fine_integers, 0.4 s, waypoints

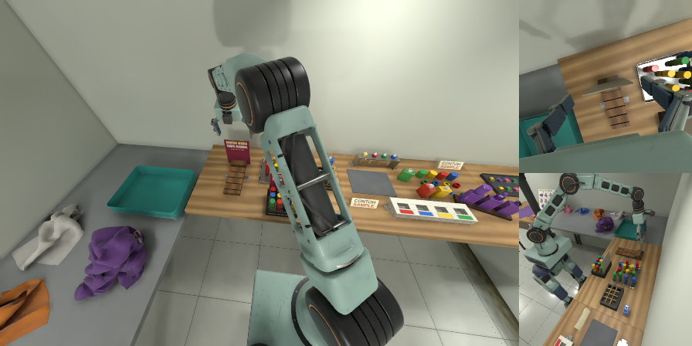R 626 326 195, 26 0 -97, -1 -100 0, 138. Base. Camera -3 144 680, 65 7 -76, 11 -99 0
62553,32569,19534,-31118,85,-4129,13782,0,0,0

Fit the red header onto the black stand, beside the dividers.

62441,32309,14935,-31089,-67,-4510,13781,3,4,1
